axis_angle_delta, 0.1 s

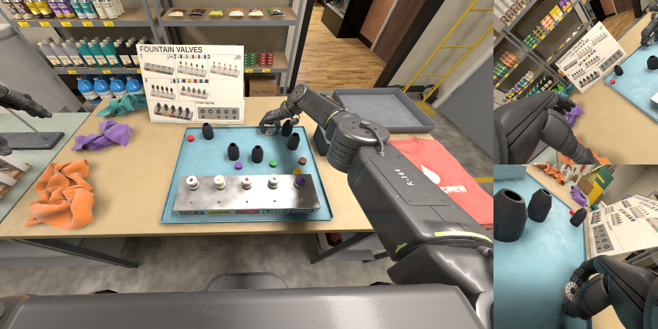R 680 -112 17, 0 0 -100, 36 93 0, 32, tips 13 18 104, 20 63 105, 5 62 105, -8 34 55, -18 33 50. L 382 402 308, 0 0 -100, -100 0 0, 81, tips 13 10 103, 18 -89 104, 3 -89 105, -11 -90 102, -24 -88 86. Base. Head -1 53. Camera 127 0 527, 60 -2 -80, -2 -100 0

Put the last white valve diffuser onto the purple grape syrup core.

right position: 0.0 0.0 0.0; rotation: -0.92 -0.05 -0.39 0.1; gripper: 3.6; thumb: 0.0 -0.3 0.0; index: 0.1 0.1 0.0; middle: 0.0 0.2 0.0; ring: 0.0 0.0 0.1; little: 0.0 0.0 0.0
left position: 0.0 0.0 0.0; rotation: -0.87 0.48 -0.10 0.1
base: 0.0 0.0 0.0
